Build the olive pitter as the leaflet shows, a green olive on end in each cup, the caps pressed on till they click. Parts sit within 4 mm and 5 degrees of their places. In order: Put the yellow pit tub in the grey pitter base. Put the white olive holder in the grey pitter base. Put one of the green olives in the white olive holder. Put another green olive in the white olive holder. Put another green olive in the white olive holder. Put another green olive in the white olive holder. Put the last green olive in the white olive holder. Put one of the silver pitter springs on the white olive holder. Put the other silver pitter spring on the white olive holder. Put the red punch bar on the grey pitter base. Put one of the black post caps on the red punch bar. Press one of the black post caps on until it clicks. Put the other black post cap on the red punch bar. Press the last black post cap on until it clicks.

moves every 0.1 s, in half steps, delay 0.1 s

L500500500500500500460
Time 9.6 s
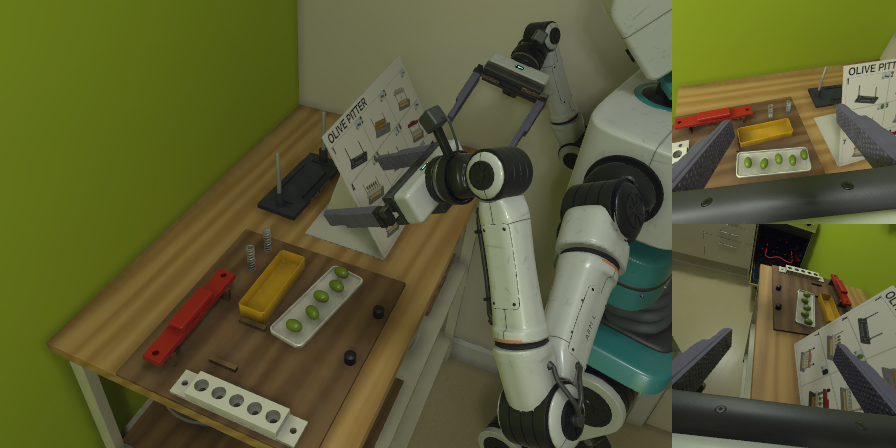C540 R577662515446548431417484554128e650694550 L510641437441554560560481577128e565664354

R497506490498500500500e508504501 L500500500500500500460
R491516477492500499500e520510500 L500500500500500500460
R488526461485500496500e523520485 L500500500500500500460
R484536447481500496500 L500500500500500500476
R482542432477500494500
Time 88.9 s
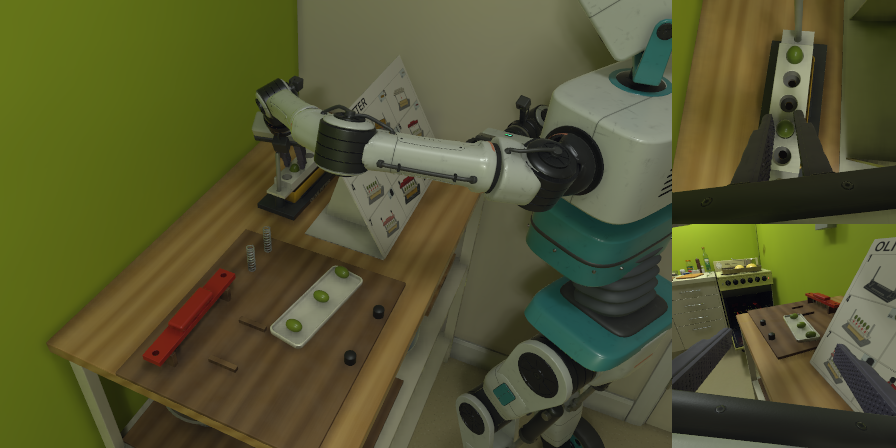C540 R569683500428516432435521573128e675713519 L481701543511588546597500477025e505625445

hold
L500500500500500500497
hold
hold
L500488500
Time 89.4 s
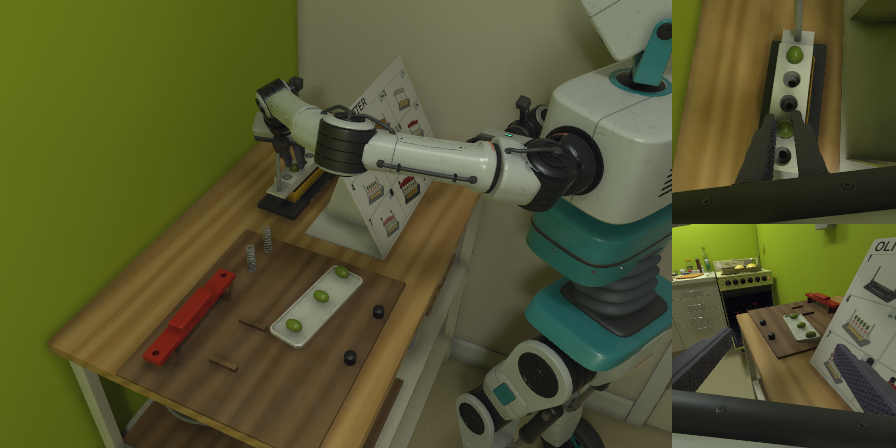C540 R569683500428516432435521573128e675713519 L481701543511588546597500477020e505625445

L499464498
L505452509500508500500
L519458527498524501497
L527474543498532501496
L530494553500530500509
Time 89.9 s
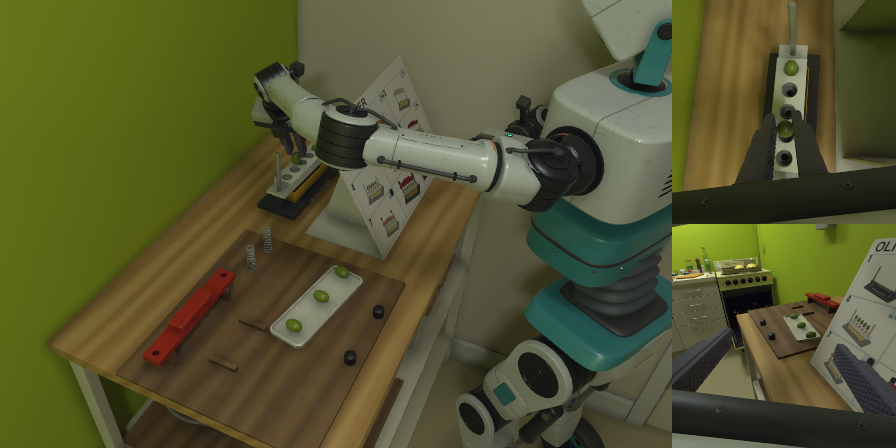C540 R569683500428516432435521573128e675713519 L483693545515588545595500469020e506623448

L529506549500522500497
L523508538500512500500
L510504522
hold
L499500498502498499497
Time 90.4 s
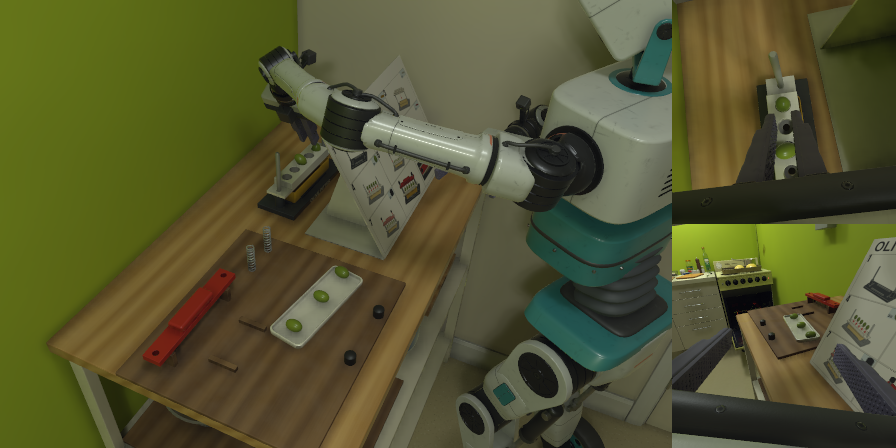C540 R569683500428516432435521573128e675713519 L489693556522588541588500452019e508625462

L499500498
L500500500501500502500
hold
hold
L500500500500500500520
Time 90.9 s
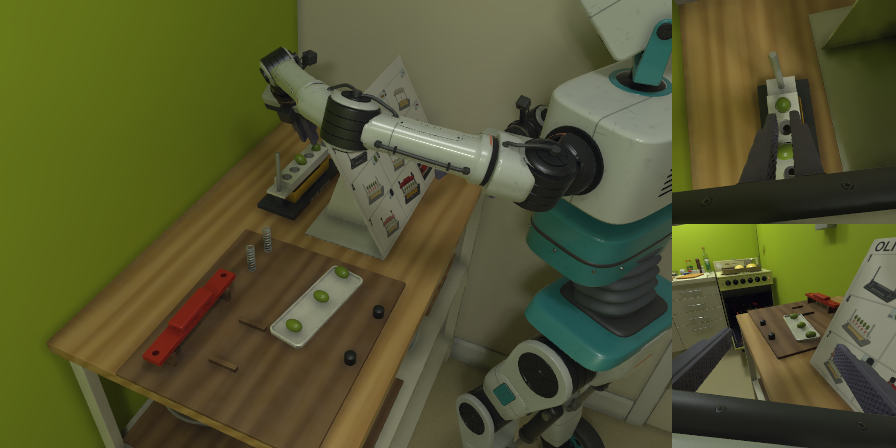C540 R569683500428516432435521573128e675713519 L489693556522588542588501453016e508625461

hold
hold
hold
L500500500495488498493
L499498498487474494500
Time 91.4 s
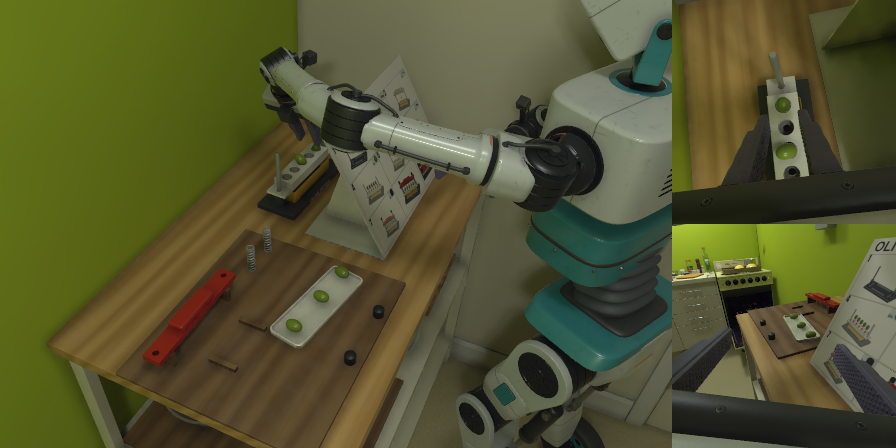C540 R569683500428516432435521573128e675713519 L489693556521588542589500454036e508625461

L499498496481462490500
L497500497479450489500
L495500498477444489500
L496500495477440489500
L496500495478438491500
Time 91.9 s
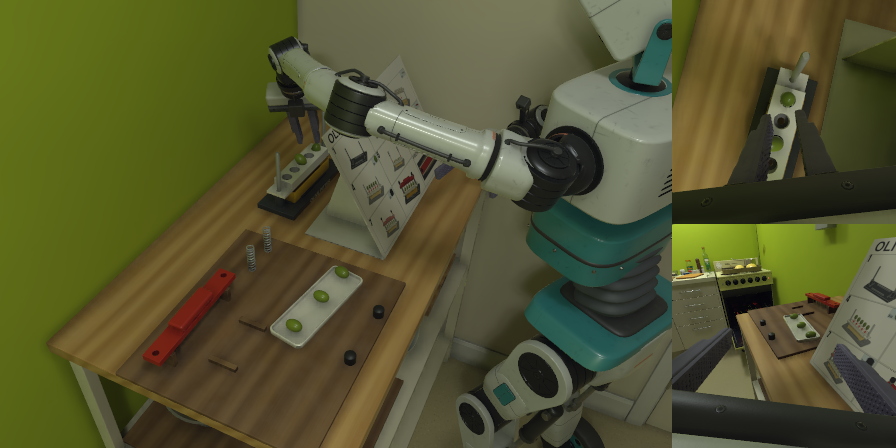C540 R569683500428516432435521573128e675713519 L488693555514594532599486497029e510620465

L496498495479438495500
L497498497480438497500
L499498496482436496500e511496524
L496500495482436498500
L496500495485436499500e512498526
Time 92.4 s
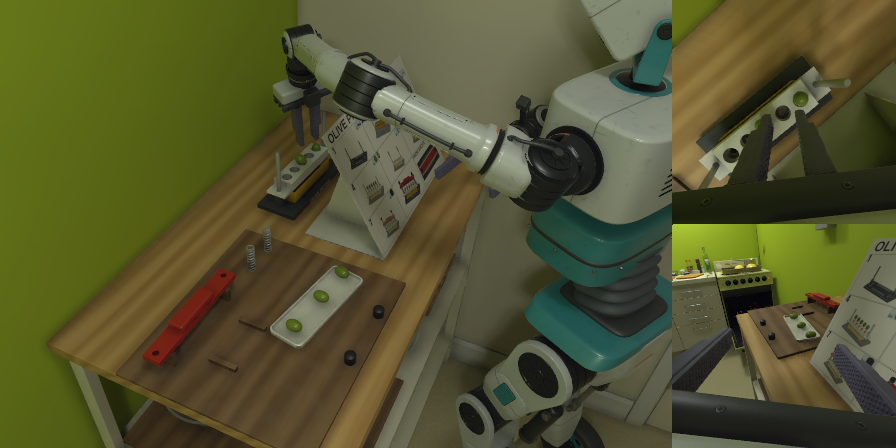C540 R569683500428516432435521573128e675713519 L487692554503598518581487557029e513616472

L496498495486436503500e510502520
L493500492487438505500
L483502489489446504500
L478502487493456505500
L472506483497470503500e496512501
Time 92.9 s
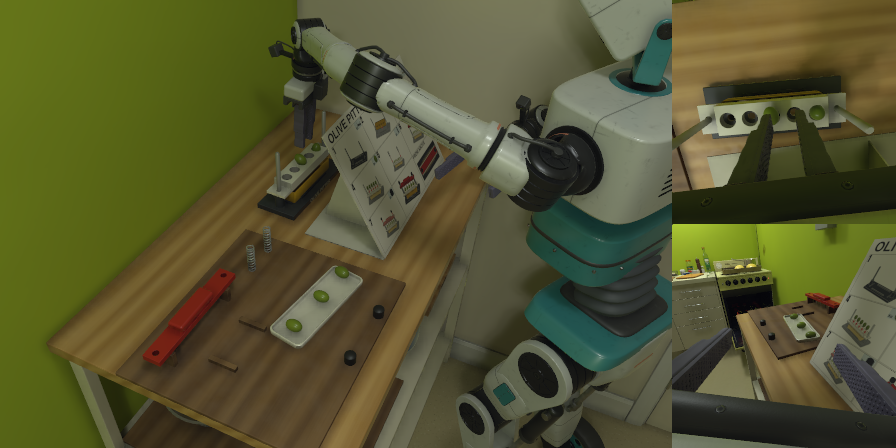C540 R569683500428516432435521573128e675713519 L485692552493600505538498592029e517616479

L472506483498484501500e492518496
L483506489498494501500
hold
L500500500
hold
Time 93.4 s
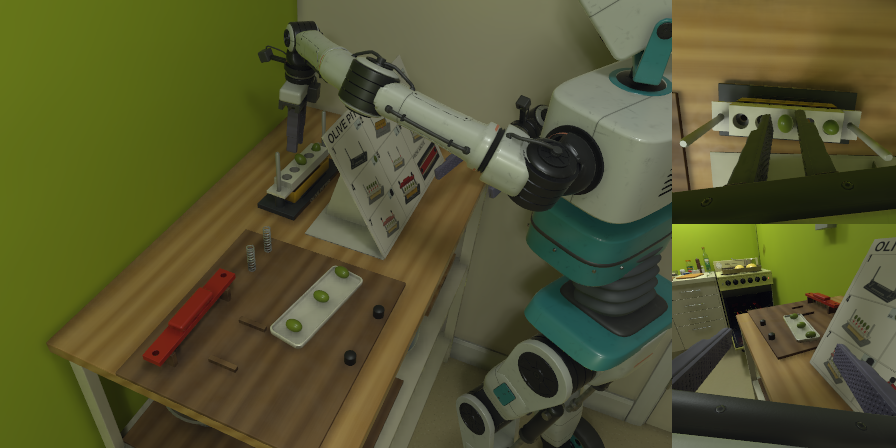C540 R569683500428516432435521573128e675713519 L480693549492600503528500596029e516619479

hold
L498506501502504506500
L500512500504508511500
L500518500504508511500
L501522502503504507500
L501526502501502504500
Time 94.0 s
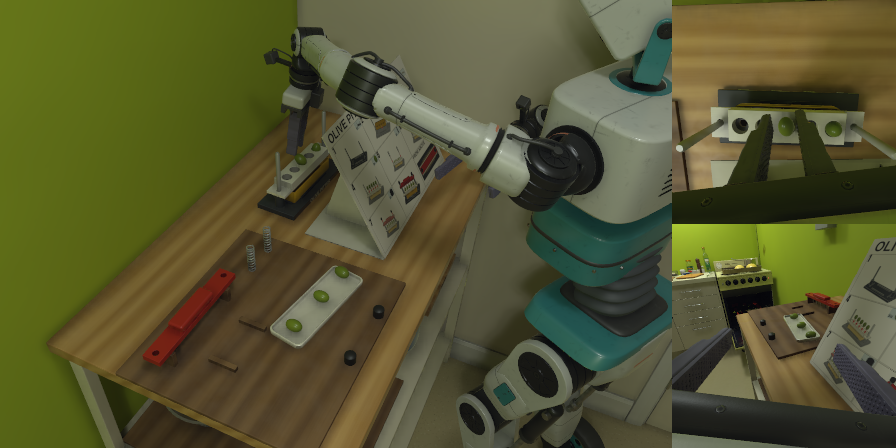C540 R569683500428516432435521573128e675713519 L480696549486599505532500595029e515617475

L500526500
hold
L500504500
hold
hold
L500500500500500500497
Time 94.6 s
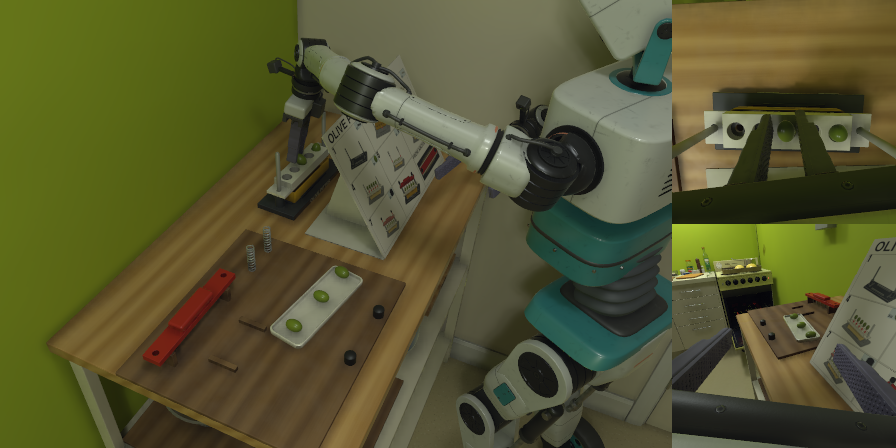C540 R569683500428516432435521573128e675713519 L480701549484599506533500594029e514619475

hold
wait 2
L500500500500500500497
hold
L500500500500500500497
hold
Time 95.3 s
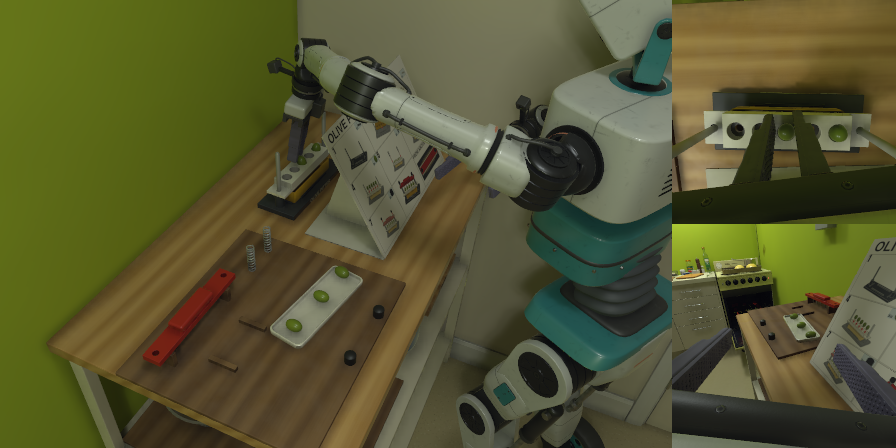C540 R569683500428516432435521573128e675713519 L480701549484599506533500594023e514619475

L500500500500500500497
hold
L500500500500500500497
hold
hold
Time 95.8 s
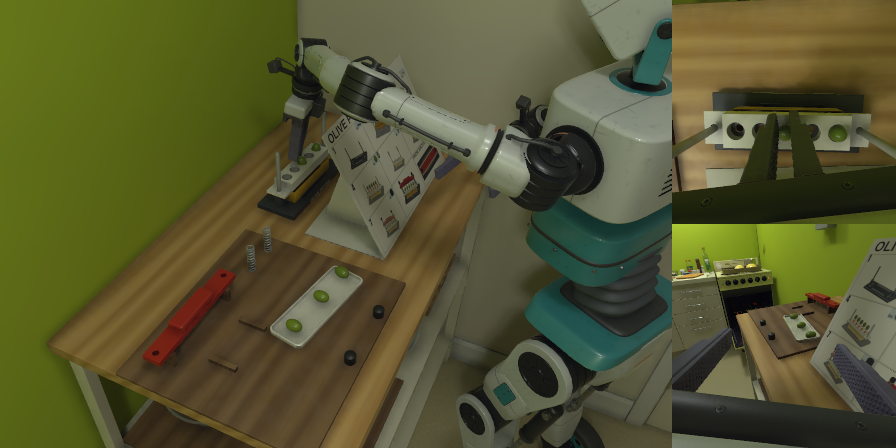C540 R569683500428516432435521573128e675713519 L480701549484598506533499594014e514619475

L500500500500500500514
hold
hold
hold
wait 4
L500502500500494500500
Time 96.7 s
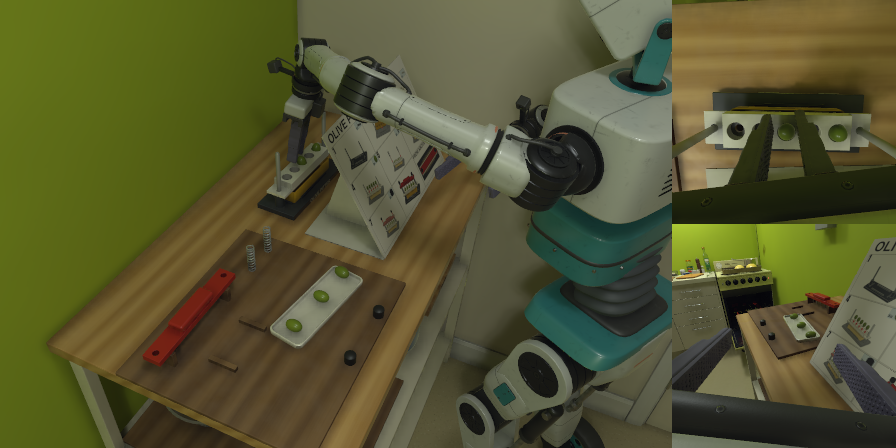C540 R569683500428516432435521573128e675713519 L480701549484599506533499594028e514619475

L502504499500488500500
L503504497500486500500
L503504497500486500500
L504504499500484500500
L504504499500484500500
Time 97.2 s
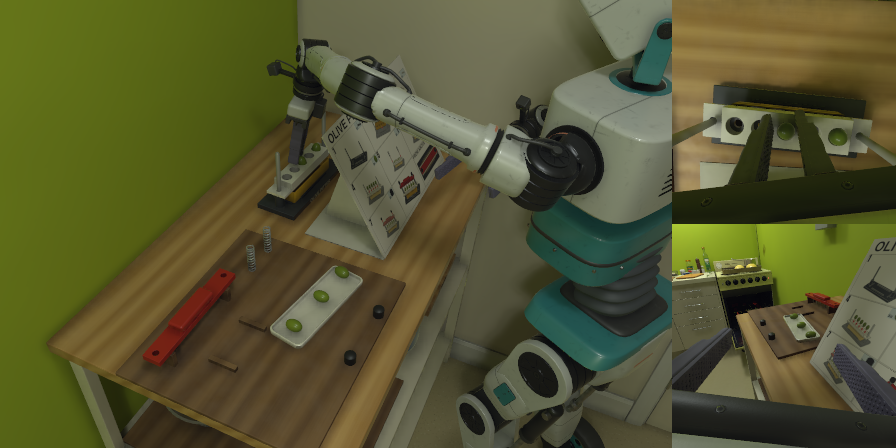C540 R569683500428516432435521573128e675713519 L480701549483598505524499597028e514619476

L501504497500486500500e498510501
L501504497500486500500
hold
hold
hold
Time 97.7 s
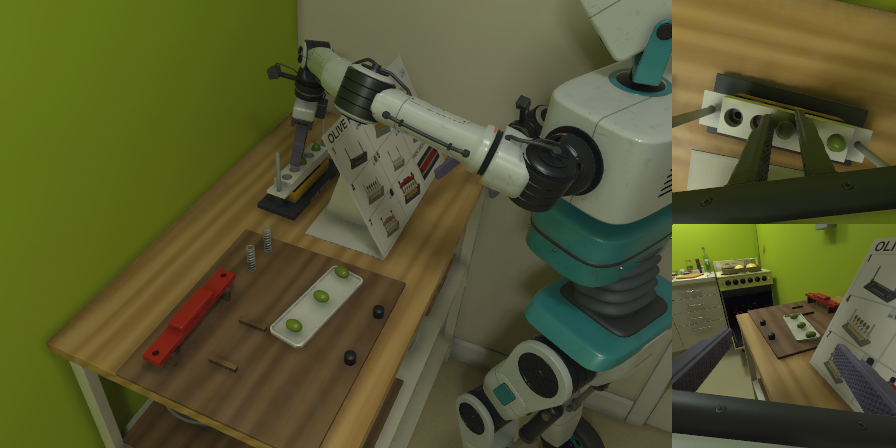C540 R569683500428516432435521573128e675713519 L481702548483598503511499599028e514620476

L500500500500500500497
L500500500500500500496
hold
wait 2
L500500500500500500497
hold
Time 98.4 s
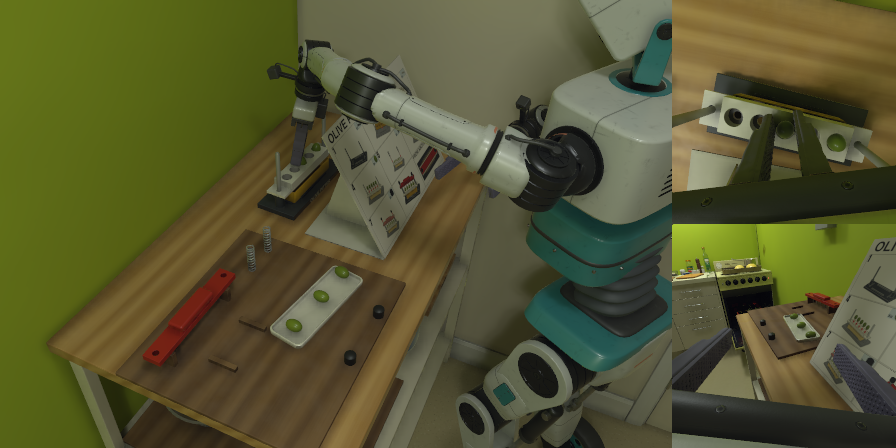C540 R569683500428516432435521573128e675713519 L481702548483598502511499599021e514620476

L500500500500500500497
hold
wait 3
L500490500
L500482500
hold
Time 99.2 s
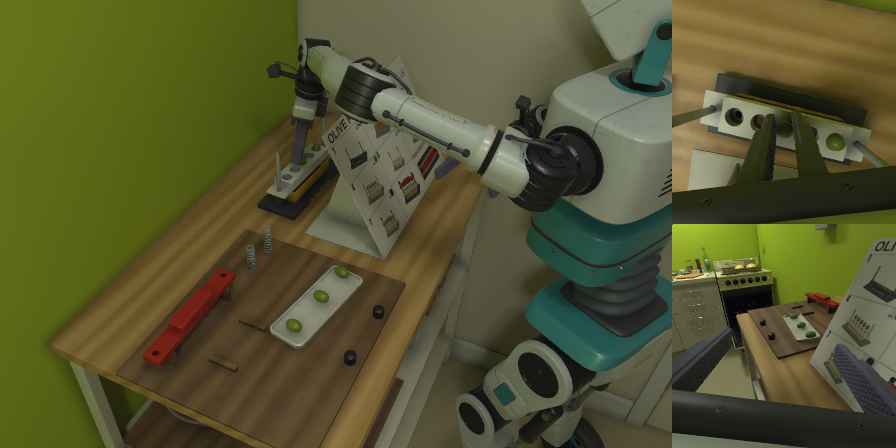C540 R569683500428516432435521573128e675713519 L481701548483598503511499599020e514620476

hold
L500500500
hold
L500496500
L500484500
L500470500500504500500
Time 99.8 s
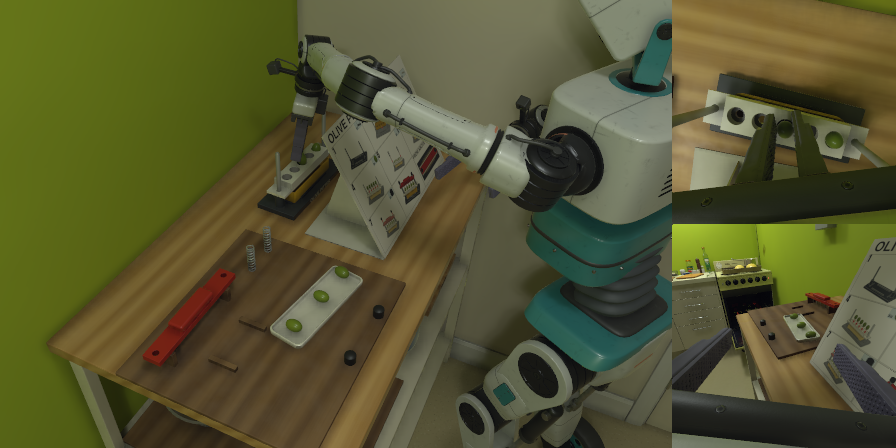C540 R569683500428516432435521573128e675713519 L481699548483598502511500599020e514619476

L503464501500524496500
L505468502502544493500
L503482503502558493500
L503494503504564494500
L504502505506566493500
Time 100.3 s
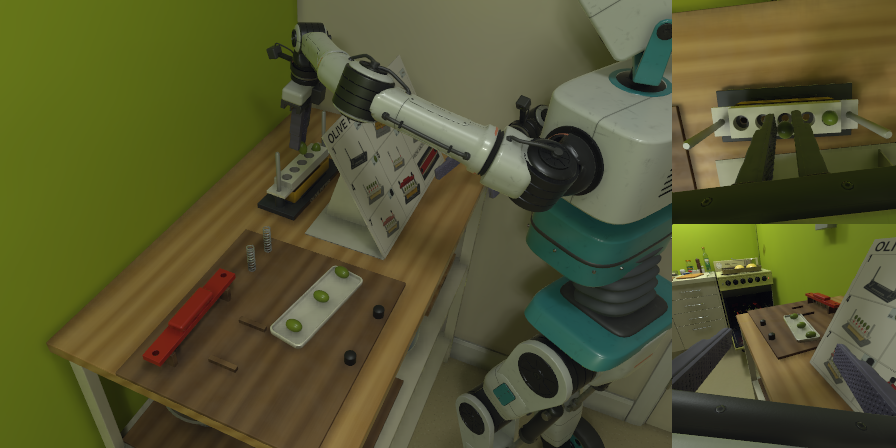C540 R569683500428516432435521573128e675713519 L482692549489599509546497589020e513617473

L504502505507568495500
L504502505510568498500
L504502505511566500500
L505500502511566500500
L504500505513566501500
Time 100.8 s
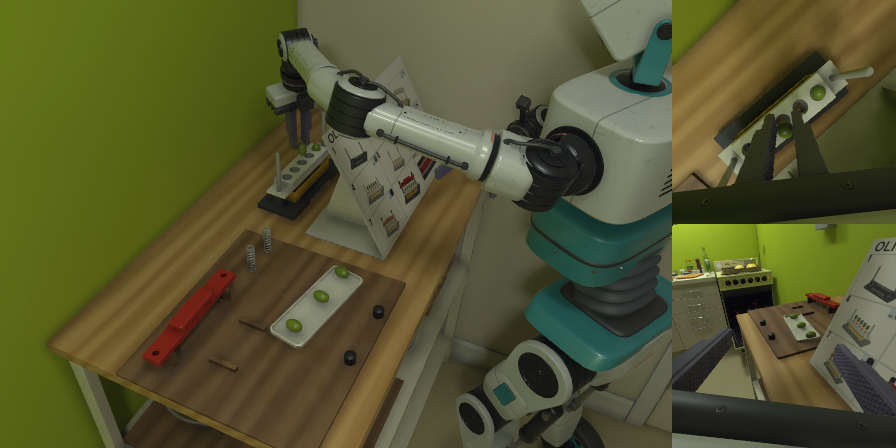C540 R569683500428516432435521573128e675713519 L483692550501598520589490544020e510622467

L504502505516566503500
L506500504517566504500
L506500504517564506500
L507500508520562508500
L512502515520554508500
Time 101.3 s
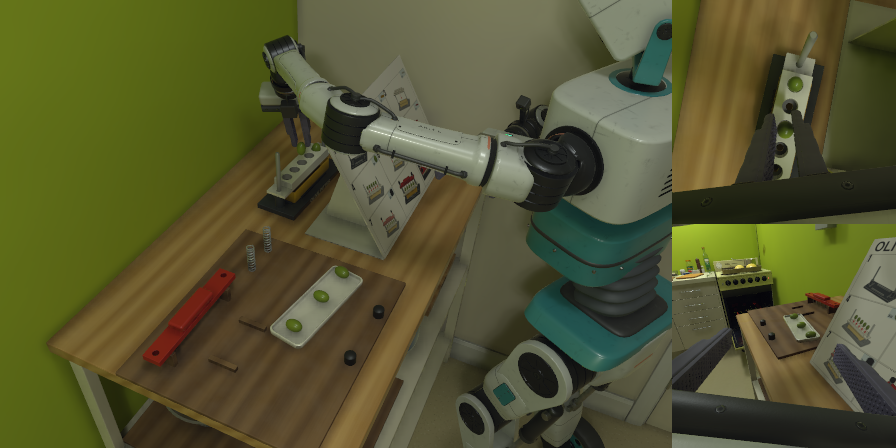C540 R569683500428516432435521573128e675713519 L485692551513594531598492481020e508627463

L517504522515544507500
L522506526510530505500
L524508525505516502500
L514504516
hold
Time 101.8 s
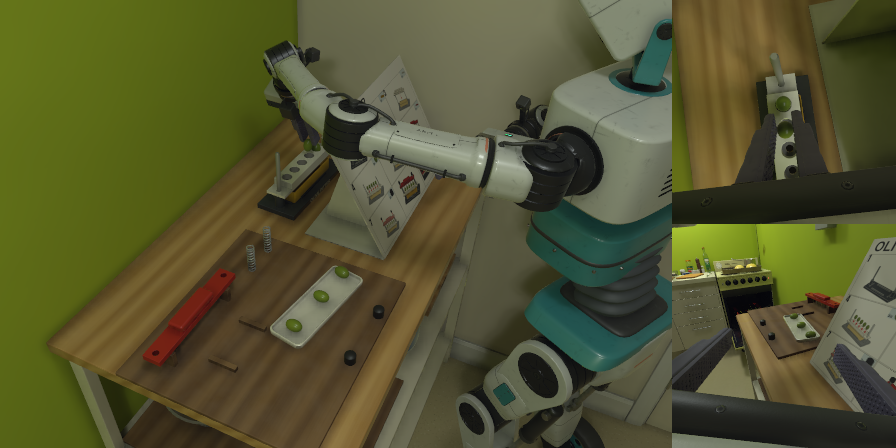C540 R569683500428516432435521573128e675713519 L489694557519591536588500453020e508631465

hold
hold
L498512501497494499500
L496522501493490498500
L498528501494492500500
L500526500
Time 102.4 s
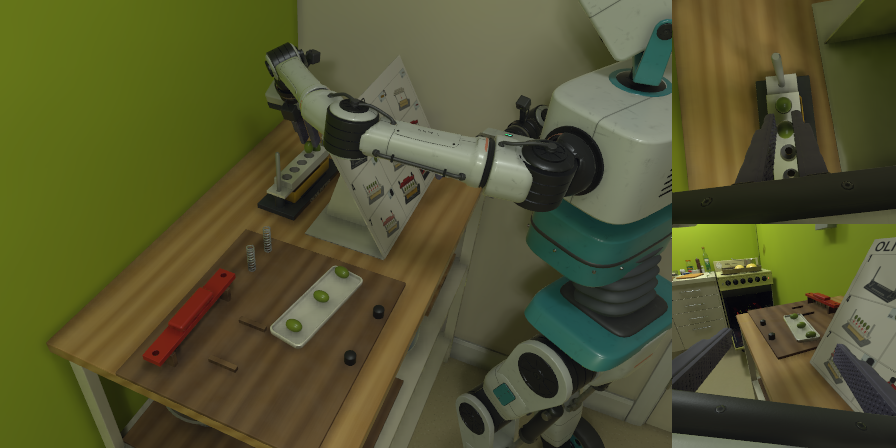C540 R569683500428516432435521573128e675713519 L489696558519592534590498456020e509631466

L500526500e500504504
L500524500
L500514500
hold
hold
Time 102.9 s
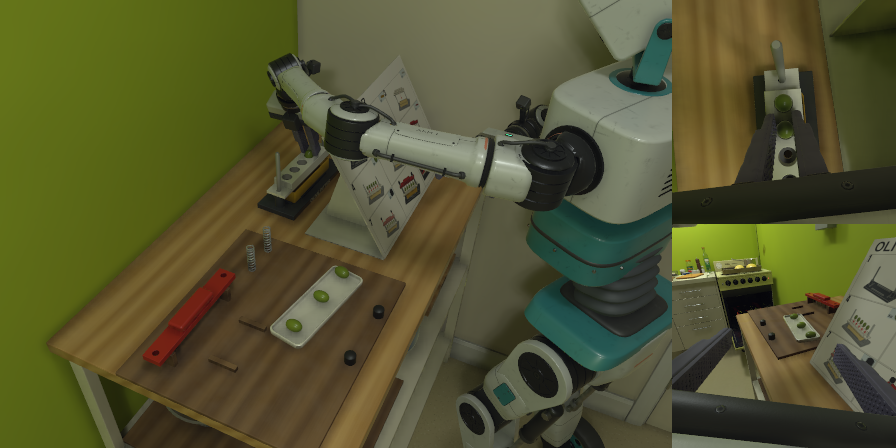C540 R569683500428516432435521573128e675713519 L490702558518592534590498457020e509633467

L499502498500500500509
hold
hold
hold
hold
hold
